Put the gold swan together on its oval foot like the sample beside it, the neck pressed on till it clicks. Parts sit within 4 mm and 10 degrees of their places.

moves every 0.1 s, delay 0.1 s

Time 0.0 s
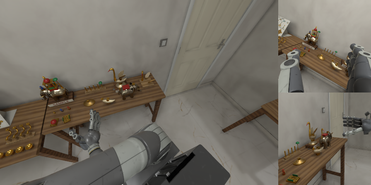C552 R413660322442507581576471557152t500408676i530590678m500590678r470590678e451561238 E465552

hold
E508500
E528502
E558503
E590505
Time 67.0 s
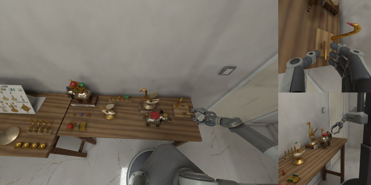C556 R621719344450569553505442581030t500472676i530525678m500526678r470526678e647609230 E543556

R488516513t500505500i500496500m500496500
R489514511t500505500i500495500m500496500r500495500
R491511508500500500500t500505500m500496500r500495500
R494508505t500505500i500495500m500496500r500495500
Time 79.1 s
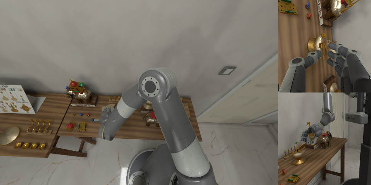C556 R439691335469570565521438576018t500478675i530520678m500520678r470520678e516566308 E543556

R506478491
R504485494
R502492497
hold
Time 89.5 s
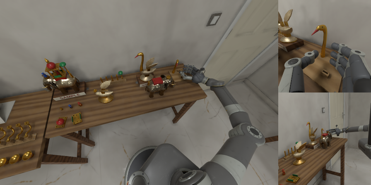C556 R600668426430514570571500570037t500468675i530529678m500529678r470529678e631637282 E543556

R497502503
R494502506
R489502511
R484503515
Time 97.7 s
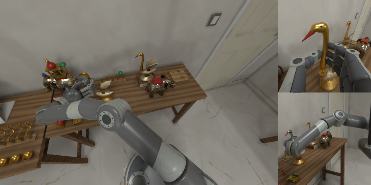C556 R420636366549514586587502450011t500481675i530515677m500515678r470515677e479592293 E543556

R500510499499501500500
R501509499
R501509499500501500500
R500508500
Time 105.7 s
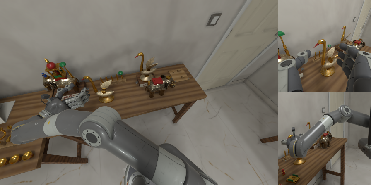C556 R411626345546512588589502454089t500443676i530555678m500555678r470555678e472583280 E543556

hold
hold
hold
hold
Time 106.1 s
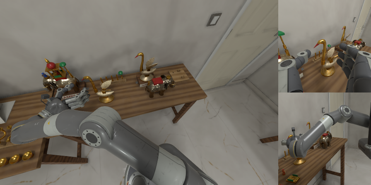C556 R411626345546512588589502454089t500443676i530555678m500555678r470555678e472583280 E543556

hold
hold
hold
hold
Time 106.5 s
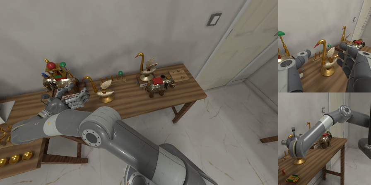C556 R411626345546512588589502454089t500443676i530555678m500555678r470555678e472583280 E543556

done
